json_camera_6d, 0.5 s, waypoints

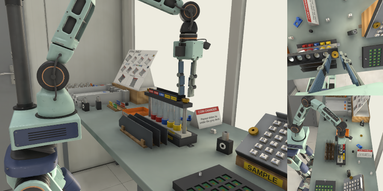R 161 -20 862, 0 98 21, 61 17 -77, 35. Base. Camera 383, 0 -98 -21
{"arm": {"position": [0.161, -0.020, 0.862], "rotation": [0.793, -0.131, 0.595, 0.609, 0.170, -0.774], "gripper": 0.035}, "base": [0.000, 0.000, 0.000]}

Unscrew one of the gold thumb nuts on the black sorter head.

{"arm": {"position": [0.161, -0.002, 0.866], "rotation": [0.924, -0.079, 0.374, 0.382, 0.195, -0.903], "gripper": 0.035}, "base": [0.000, 0.000, 0.000]}
